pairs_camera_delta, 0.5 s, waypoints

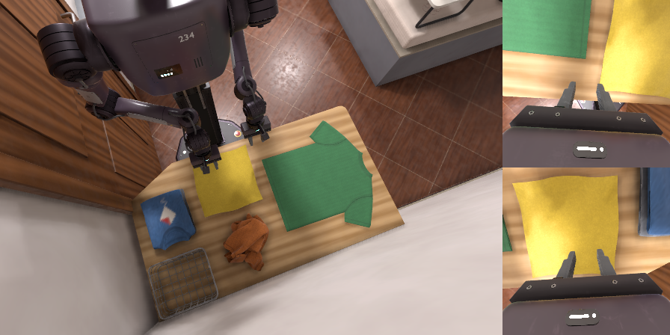R -168 3 1097, 6 46 88, -94 31 -10, 40. L 23 -113 1130, 6 46 88, -94 31 -10, 40. Base. Camera 1159, 1 -26 -96

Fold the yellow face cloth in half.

R: position x=-77 y=-39 z=+87 rotation rx=-4.4 ry=+1.7 rz=+0.5 | L: position x=-72 y=+19 z=+72 rotation rx=-4.8 ry=+2.4 rz=+0.7 | base forward=+0 left=+0 turn_left=+0.0
